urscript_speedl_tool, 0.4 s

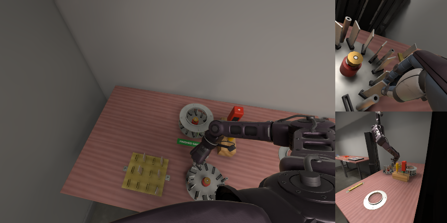R 139 705 190, 3 100 -6, -74 -1 -67, 0, tips 13 34 105, 20 45 106, 5 44 105, -9 35 47, -18 35 42. Base. Head -14 56. Camera 797, 0 83 55, 100 0 0

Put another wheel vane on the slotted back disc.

speedl(in_tool([0.013, -0.007, 0.011, -0.11, -0.17, -0.12]), a=5)
rq_move(255)
set_thumb([0.000, 0.000, 0.000])
set_index([0.000, 0.000, 0.000])
set_middle([0.000, 0.000, 0.000])
set_ring([0.000, 0.000, 0.000])
set_little([0.000, 0.000, 0.000])
set_base([0.000, 0.000, 0.000])
set_head([0.00, 0.00])
